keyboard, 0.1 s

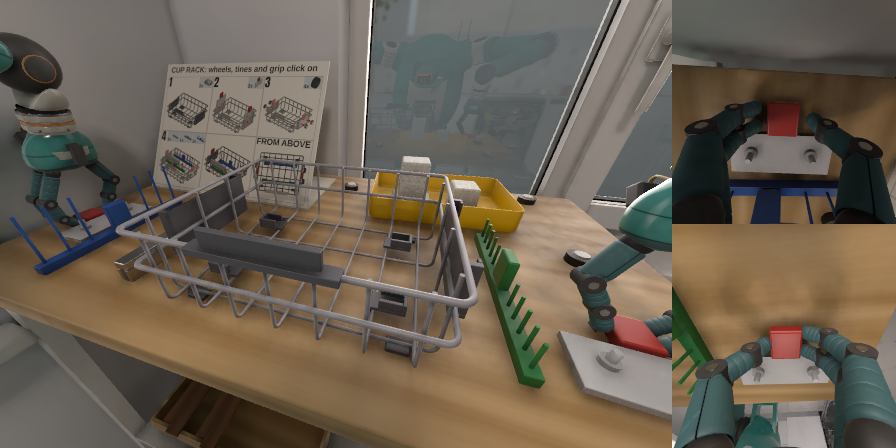R 295 212 163, -4 99 -12, 95 0 -32, 29, tips 0 -21 144, 12 26 145, -12 25 146. L -470 212 418, -16 99 5, 29 0 96, 49, tips 0 34 146, 12 -32 147, -12 -32 146. Base. Head 16 30. Camera 231, 0 50 86, 100 0 0

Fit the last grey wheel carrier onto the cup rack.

R> a2 r14 w1 i1 q2 j2 x15 L> z2
